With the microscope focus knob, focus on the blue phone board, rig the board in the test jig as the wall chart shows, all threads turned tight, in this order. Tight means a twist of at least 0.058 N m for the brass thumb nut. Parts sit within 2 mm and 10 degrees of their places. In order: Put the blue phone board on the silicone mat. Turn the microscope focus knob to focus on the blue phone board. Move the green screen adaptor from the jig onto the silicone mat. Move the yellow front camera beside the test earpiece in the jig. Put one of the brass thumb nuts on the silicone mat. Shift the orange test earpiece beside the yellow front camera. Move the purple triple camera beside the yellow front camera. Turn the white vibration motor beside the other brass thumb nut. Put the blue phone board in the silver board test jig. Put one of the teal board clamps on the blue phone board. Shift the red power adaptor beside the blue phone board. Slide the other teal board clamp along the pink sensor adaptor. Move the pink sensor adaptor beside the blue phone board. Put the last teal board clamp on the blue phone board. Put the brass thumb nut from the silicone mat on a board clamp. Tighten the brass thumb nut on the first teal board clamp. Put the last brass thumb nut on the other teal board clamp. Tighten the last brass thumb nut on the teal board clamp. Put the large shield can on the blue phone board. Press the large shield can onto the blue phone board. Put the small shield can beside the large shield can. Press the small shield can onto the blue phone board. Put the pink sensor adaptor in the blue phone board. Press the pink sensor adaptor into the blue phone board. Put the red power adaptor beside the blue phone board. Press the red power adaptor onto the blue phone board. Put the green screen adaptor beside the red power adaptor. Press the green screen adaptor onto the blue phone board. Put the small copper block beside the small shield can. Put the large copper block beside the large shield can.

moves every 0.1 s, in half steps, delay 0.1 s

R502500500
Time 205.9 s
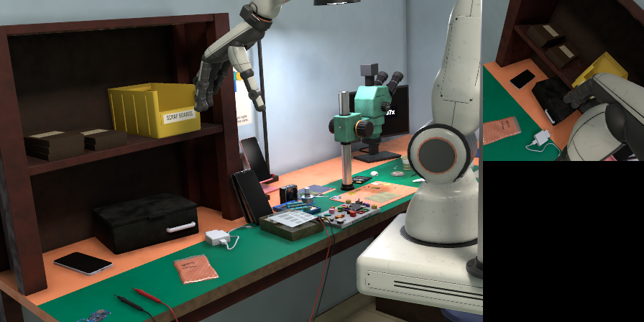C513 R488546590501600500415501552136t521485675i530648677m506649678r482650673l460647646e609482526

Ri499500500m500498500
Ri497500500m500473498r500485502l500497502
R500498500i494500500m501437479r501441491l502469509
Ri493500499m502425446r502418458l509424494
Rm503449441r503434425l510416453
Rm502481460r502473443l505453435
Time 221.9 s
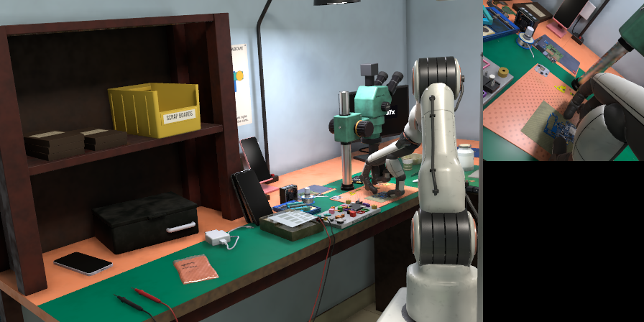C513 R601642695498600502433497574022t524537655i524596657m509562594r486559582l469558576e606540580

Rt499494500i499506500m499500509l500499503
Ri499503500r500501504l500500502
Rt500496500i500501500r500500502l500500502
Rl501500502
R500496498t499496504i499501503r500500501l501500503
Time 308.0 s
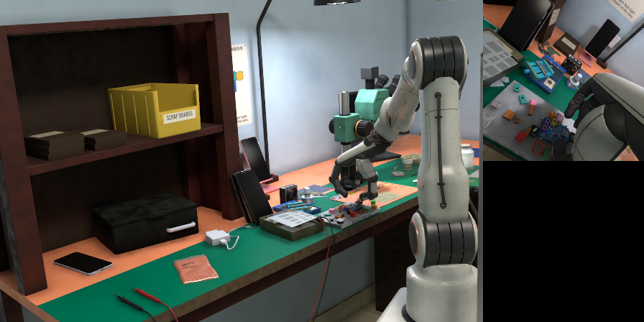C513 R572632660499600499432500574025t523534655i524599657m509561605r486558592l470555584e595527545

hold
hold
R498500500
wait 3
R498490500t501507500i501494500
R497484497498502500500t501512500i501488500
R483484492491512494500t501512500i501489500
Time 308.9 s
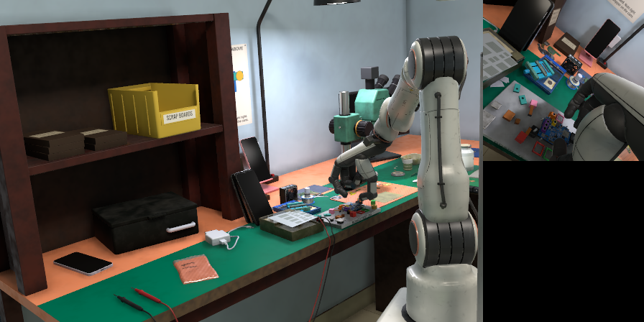C513 R572632660499600499432500574022t524536655i524597657m509561605r486557594l470555584e595527545

R468490489483524486500t500499499i500499499
R458494487485532486500t499494500i500498500
R457496482493536492500t500498500i500497500
R456496478500536498500t500504500
R456496478504536501500t500507500
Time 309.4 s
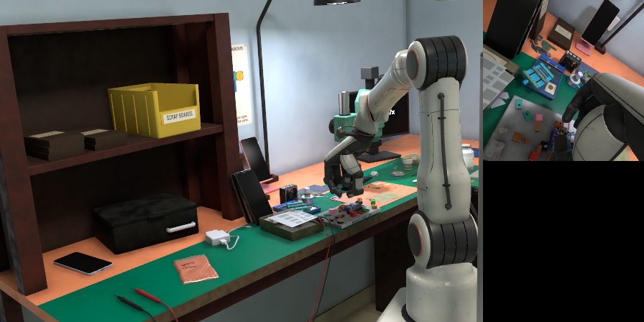C513 R564630656505599488451513586013t524541655i525587657m509561605r486557594l470555584e593527541

R458498478504536501500t501504499i501496499m500500499r500500499
R456500478502536500500t500501500i500499500m500501500r500500501
R456500478502536500500t500500499i500498499r500501500
R464502480506534499500t500501500i500502500r500500501
R469502481516528502500
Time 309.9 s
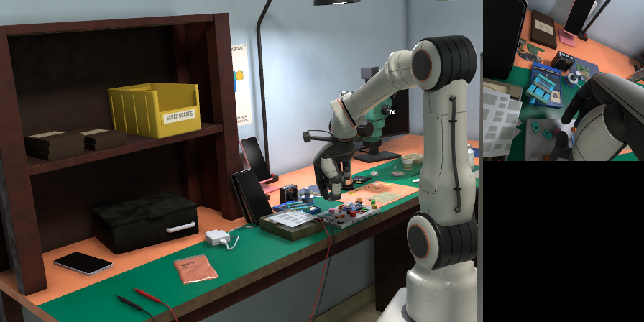C513 R552629651501599490483511598006t524546654i525584657m509562605r486557594l470555584e594526534

R473502482520522500500
R475502482520520500500
R484502490512512501500
R494502499504504501500
R502500502
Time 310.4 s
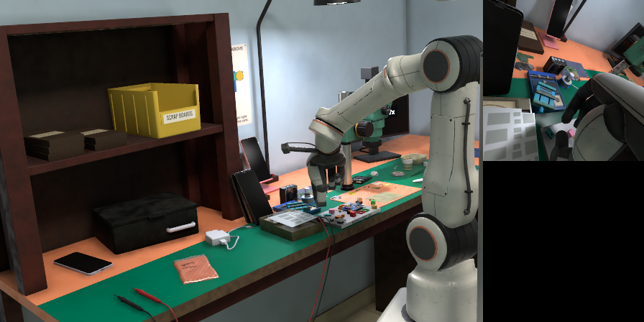C513 R545630647501600505503495600006t525547654i526586657m509562605r486557594l470555584e598527529

hold
hold
hold
R500520500500494500500
R500540500500490500500
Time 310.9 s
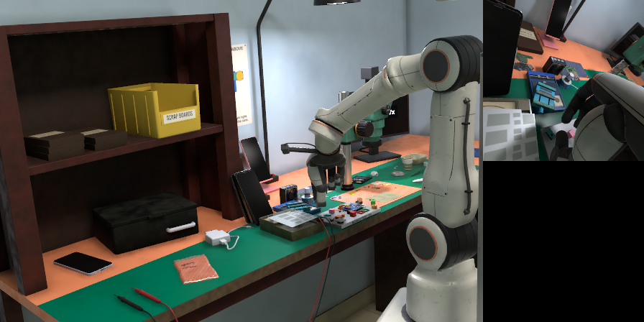C513 R545630647500600505504495600006t525547654i526586657m509562605r486557594l470555584e598527529

R502542498500492502500
R502530498
R500518498
R500510500
R500504500
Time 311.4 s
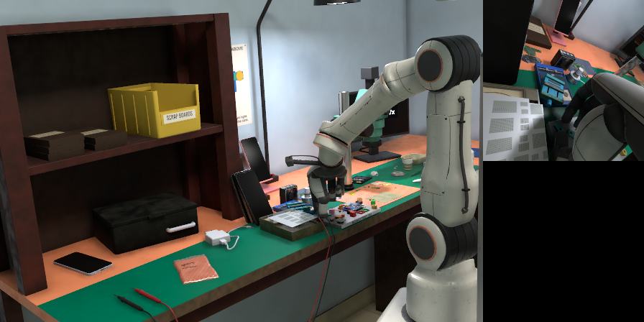C513 R545639647499600504498496600006t525547654i526586657m509562605r486557594l470555584e596526532

hold
hold
hold
R500498500
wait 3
Rt500505500i500495500
hold
Ri500495500
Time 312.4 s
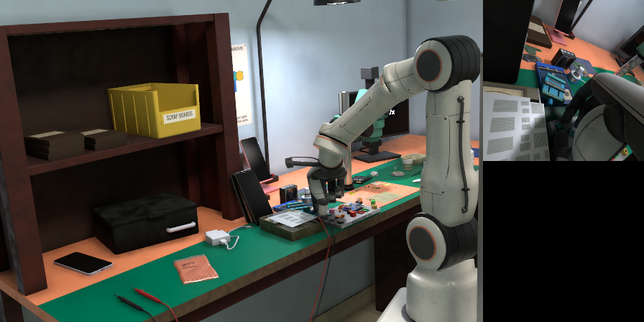C513 R545640647499600505499495600004t525549654i526585657m509562605r486557594l470555584e596526532

Rt500503500i501495500
Ri501495500
Rt500498500i500499499
Rt500502498i500497497m500500499r500500498l500500499
Rt501506497i501495497m500499495r500500496l501501496
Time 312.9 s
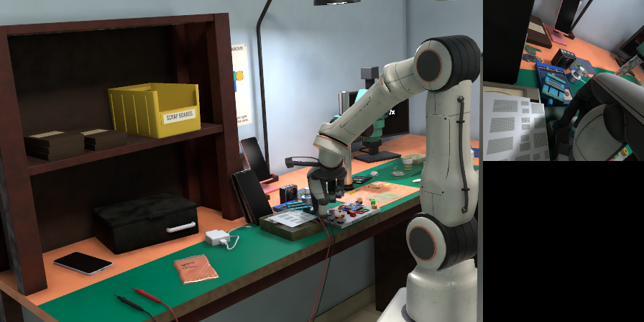C513 R545639647499600505499495600000t524552655i526579657m509562605r486557594l470555584e596526532

Rt501510496i501491496r500500496
Rm500500495r500500496l501501496
R500492500m500500495r500500496l501501496
R500484498r500501496
R500474498m500500496r500501496l500501497
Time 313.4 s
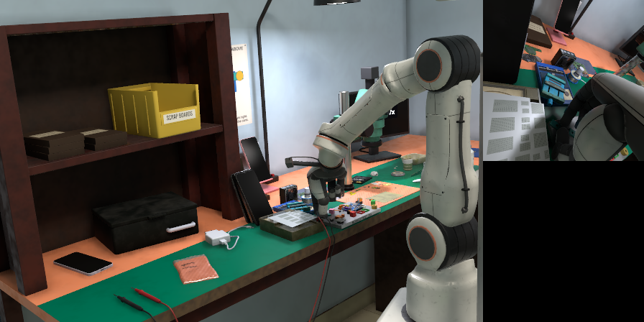C513 R545639647499600505499495600000t524553654i526578657m509562598r486557588l470557579e596526532

R500466500i502491495m500500496r500501496l500501497
R507466506496496499500
R520476513488488497500m500501496r500501497l500501497
R528484521484482498500
R527486525482480500500m500501497r499502498l500501498
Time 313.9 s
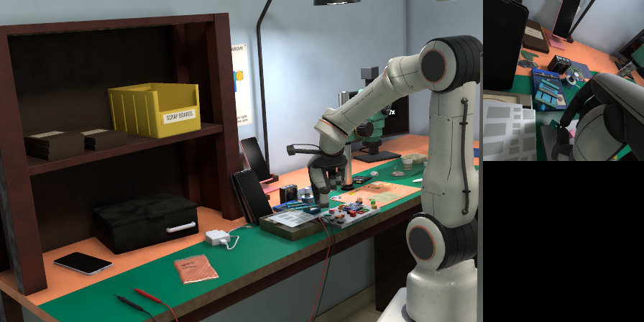C513 R547632648500600501495499600000t524553654i526578657m510562592r486558582l470558574e597527530

R529488525484478498500
R537494527492472498500
R545496528498468500500m500501500r500502499
R548496531500466502500
R550498532502466502500
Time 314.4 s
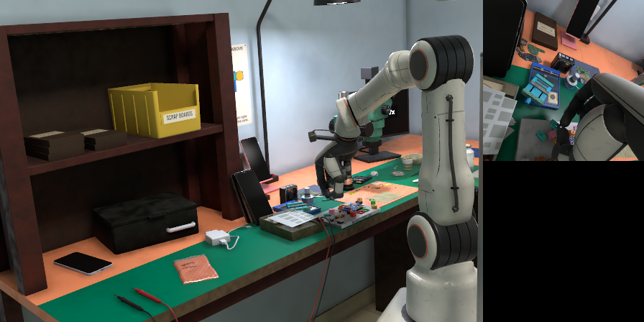C513 R556629655502599490471510595000t524553654i526578657m510563589r486560580l469559572e594526537

R552500532502464500500
R552500534500462500500
R554502535500462502500
R553506530508464508500
R550506525517468516500
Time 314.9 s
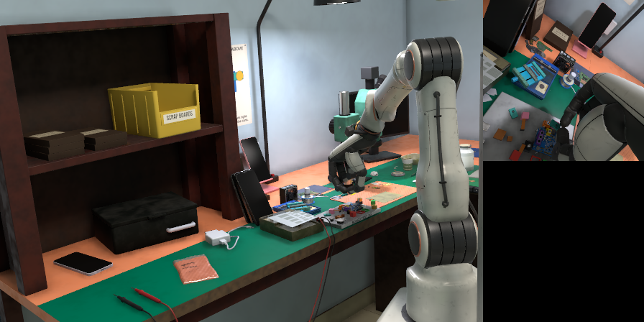C513 R570629664504600491440509580000t524553654i526578657m510564589r486561580l469559572e594528549

R540504521517476516500
R522502511510488508500
hold
hold
hold
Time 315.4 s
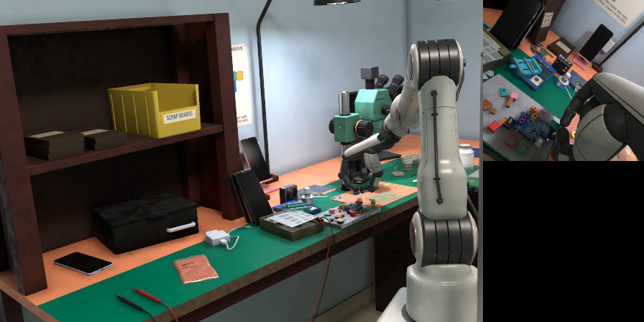C513 R578630669494600501427495568000t524553654i526578657m510564589r486561580l469559572e597529555

R505504507498496491500
R509508514497494487500
R506512512496496491500
R501514504
R500512500
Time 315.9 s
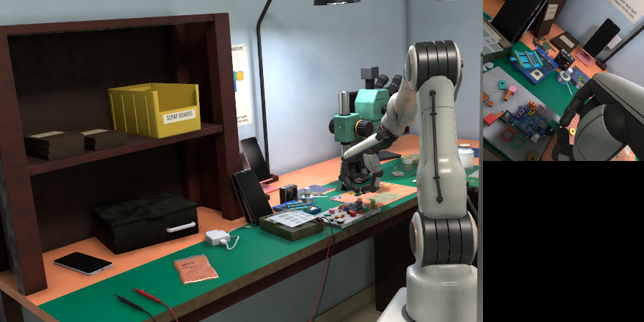C513 R580632671500600499425501566000t524553654i526578657m510564589r486561580l469559572e597530558

R500506498
R500502498
R498500498
hold
hold
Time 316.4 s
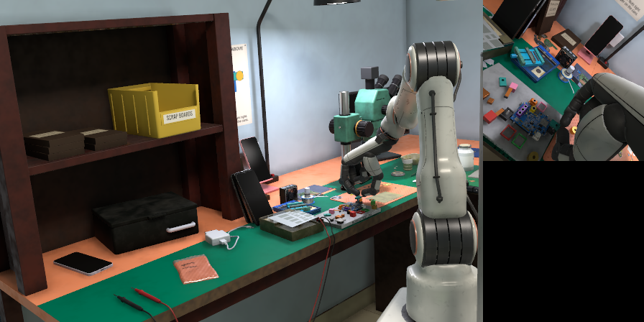C513 R580634672501600499425501566000t524553654i526578657m510564589r486561580l469559572e597530559

R500504500
R500510500
R500512498
R500508498
R498504498
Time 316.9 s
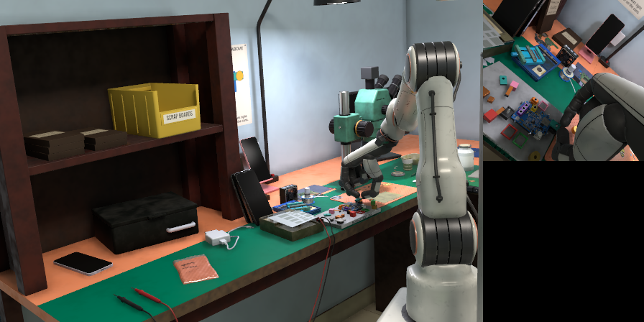C513 R580636672501600499425501566000t524553654i526578657m510564589r486561580l469559572e597530560

hold
hold
Rt501506497i501493496
Rt500502499i500498499
Rt500499500i500501500
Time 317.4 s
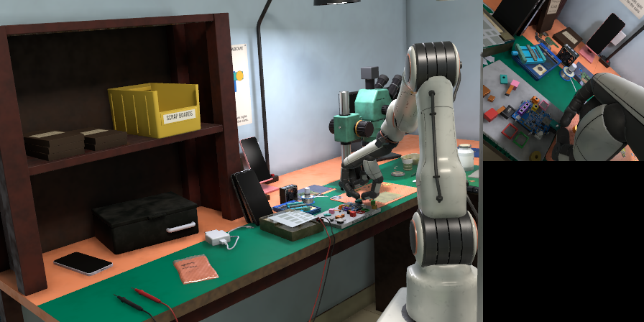C513 R580637672501600499425501566000t524553654i526578657m510564589r486561580l469559572e597530560

Rt500498500i500502500
Rt500497500i500503500
Rt500497500i499505500m500499505r500499502l500499502
Rm500498510r500500505l501497508
Rm499497511r500498506l500499506
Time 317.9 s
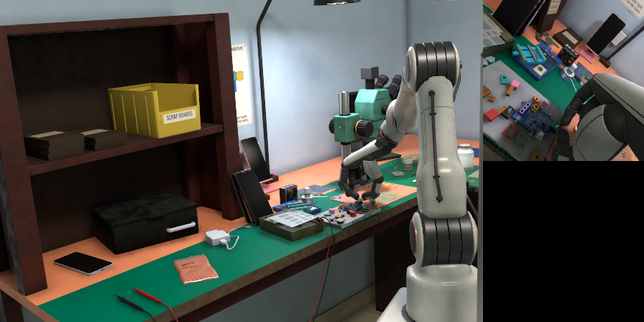C513 R579637671501600499425501566001t524550654i526582657m510563591r486561580l469559573e597530560

Rm500498506r500495506l500499503
R500490500m500499504r500496506l500500502
R500480498m500500503l501500503
R500476498r500500503l501500502
R498478498498502498500m499501502r500500502l501500502
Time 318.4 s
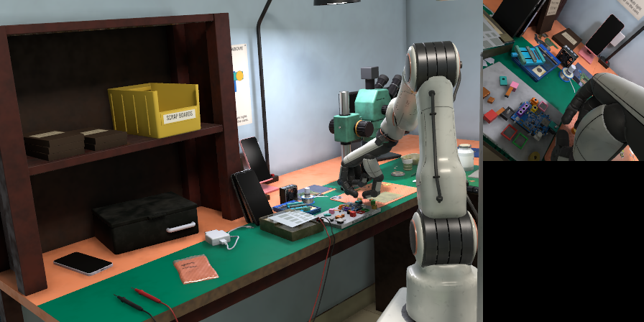C513 R580635671501600499425501566002t524549654i525584657m509560602r486556590l469557580e597530559

R493478494488512489500m500501502r500501502l500500502
R488478489480524479500m500501502r500501502l500500502
R487484485476538478500m500501502l500499502
R488490481478548481500
R490494473485554486500l501499501
